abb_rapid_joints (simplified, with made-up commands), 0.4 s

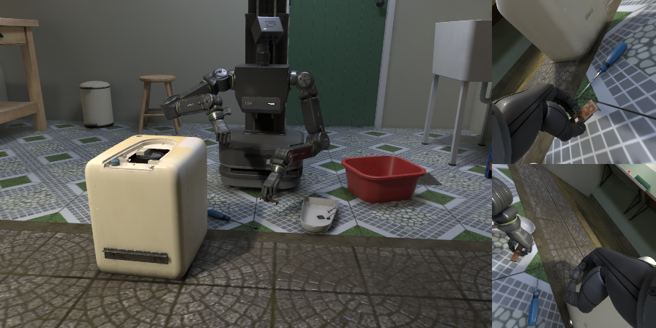R joints 56 46 -60 116 55 -70 27, 500 -109 326, 0 0 -100, 81 59 0, 2, tips 14 28 91, 15 46 92, 6 38 54, -9 36 48, -18 35 43. L joints 12 18 -33 95 19 -58 5, 487 80 96, -1 -1 -100, -88 48 0, 17, tips 13 -24 104, 19 -54 105, 5 -54 105, -9 -35 47, -18 -35 43. Torso joints 98. Base. Camera 2065 215 779, -94 -14 -31, -15 99 0
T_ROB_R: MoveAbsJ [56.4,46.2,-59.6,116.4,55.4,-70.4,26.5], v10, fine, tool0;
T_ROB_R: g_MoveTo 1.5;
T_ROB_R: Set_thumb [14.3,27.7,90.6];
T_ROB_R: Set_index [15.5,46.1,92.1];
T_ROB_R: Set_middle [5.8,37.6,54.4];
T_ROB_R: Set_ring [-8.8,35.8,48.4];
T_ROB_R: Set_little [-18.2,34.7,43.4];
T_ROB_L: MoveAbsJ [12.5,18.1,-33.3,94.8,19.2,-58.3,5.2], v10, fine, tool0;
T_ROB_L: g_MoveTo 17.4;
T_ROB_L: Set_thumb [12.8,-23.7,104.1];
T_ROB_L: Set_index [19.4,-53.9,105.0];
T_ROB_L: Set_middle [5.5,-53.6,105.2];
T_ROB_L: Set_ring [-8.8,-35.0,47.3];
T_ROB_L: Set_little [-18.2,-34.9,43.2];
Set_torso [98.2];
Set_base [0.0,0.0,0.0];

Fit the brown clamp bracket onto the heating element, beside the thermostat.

T_ROB_R: g_MoveTo 0.3;
T_ROB_R: Set_thumb [14.4,32.1,88.6];
T_ROB_R: Set_index [16.2,41.4,89.8];
T_ROB_R: Set_ring [-8.5,35.5,48.3];
T_ROB_R: Set_little [-17.9,34.7,43.4];
T_ROB_L: MoveAbsJ [20.9,20.4,-33.1,95.0,32.4,-60.4,-4.0], v150, fine, tool0;
T_ROB_L: g_MoveTo 2.5;
T_ROB_L: Set_thumb [13.9,-36.7,100.3];
T_ROB_L: Set_index [19.0,-47.9,103.4];
T_ROB_L: Set_middle [5.1,-46.7,102.7];
T_ROB_L: Set_ring [-9.0,-35.1,47.0];
T_ROB_L: Set_little [-17.9,-34.9,43.3];
